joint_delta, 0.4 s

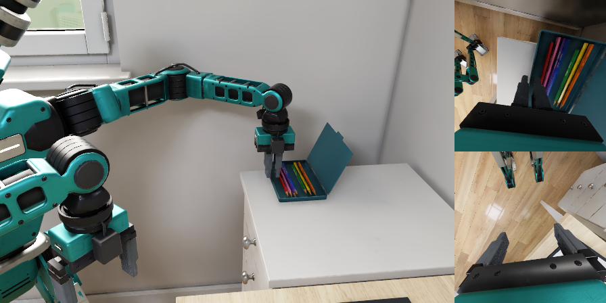R joints 100 13 -85 93 -79 97 -99, 409 10 133, 0 0 -100, 0 100 0, 94. L joints 113 94 -111 86 88 -91 -53, 337 591 37, 0 0 -100, 70 71 0, 13. Torso joints 19. Camera 834 -219 598, -55 69 -47, 78 63 0

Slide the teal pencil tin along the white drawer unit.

L495501497502500509501500
